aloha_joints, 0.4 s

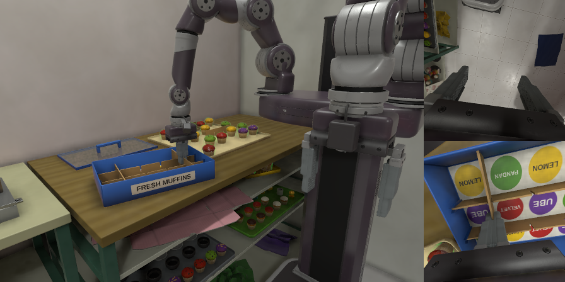R joints 36 27 43 99 -1 11 71, 319 -375 48, 0 0 -100, 96 -28 0, 2. L joints -2 32 12 101 0 36 2, 466 175 173, 0 0 -100, 0 100 0, 94. Torso joints 746. Base. Camera 849 275 358, -69 -66 -28, -69 72 -2
[-0.033, 0.555, 0.204, 1.755, -0.001, 0.628, 0.034, 1.00, 0.623, 0.471, 0.757, 1.721, -0.009, 0.195, 1.242, 0.02, 0.746, 0.000, 0.000, 0.000]

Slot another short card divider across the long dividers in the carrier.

[-0.034, 0.556, 0.204, 1.753, -0.002, 0.630, 0.036, 1.00, 0.623, 0.524, 0.774, 1.685, -0.025, 0.158, 1.258, 0.00, 0.746, 0.000, 0.000, 0.000]
